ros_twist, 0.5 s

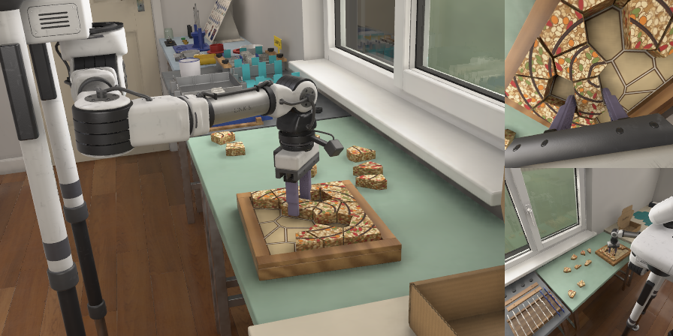R 599 -241 45, 0 0 -100, -63 -78 1, 50. Base. Camera 320 -1262 542, 17 92 -37, 98 -21 -7

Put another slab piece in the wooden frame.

twist: {linear: {x: 0.004, y: 0.013, z: 0.048}, angular: {x: 0.01, y: -0.01, z: 0.03}}
gripper: {position: 0.051}
cmd_vel: {linear: {x: 0.000, y: 0.000}, angular: {z: 0.000}}
